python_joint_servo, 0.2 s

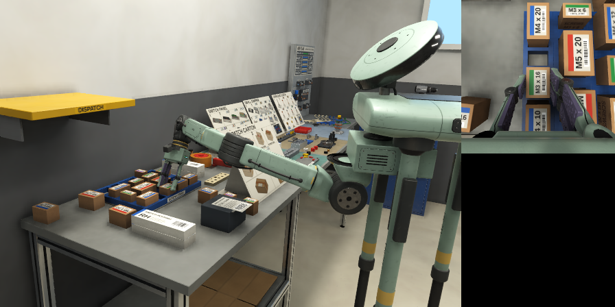R joints -4 108 101 58 93 105 -120, 858 -161 59, 15 45 -88, 95 -31 0, 41. Torso joints 592. Base. Camera 381 1099 553, 18 -95 -26, -98 -19 4
arm.servo_j([-0.076, 1.878, 1.768, 1.011, 1.627, 1.835, -2.102])
arm.gripper.move(0.041)
torso.move(0.592)
base.move(0.000, 0.000, 0.000)

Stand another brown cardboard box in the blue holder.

arm.servo_j([-0.077, 1.877, 1.768, 1.012, 1.627, 1.833, -2.103])
arm.gripper.move(0.056)
